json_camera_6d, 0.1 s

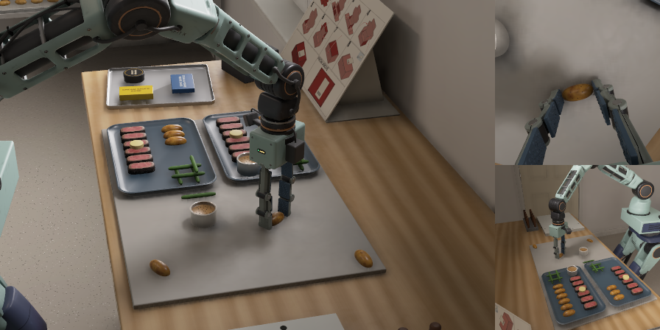R 53 89 1586, -1 87 50, 62 -39 68, 47. Base. Camera 894, 0 -87 -50
{"arm": {"position": [0.053, 0.089, 1.586], "rotation": [-0.783, -0.316, 0.535, 0.622, -0.386, 0.682], "gripper": 0.047}, "base": [0.000, 0.000, 0.000]}

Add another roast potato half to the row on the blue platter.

{"arm": {"position": [0.053, 0.084, 1.583], "rotation": [-0.778, -0.319, 0.541, 0.628, -0.383, 0.677], "gripper": 0.047}, "base": [0.000, 0.000, 0.000]}
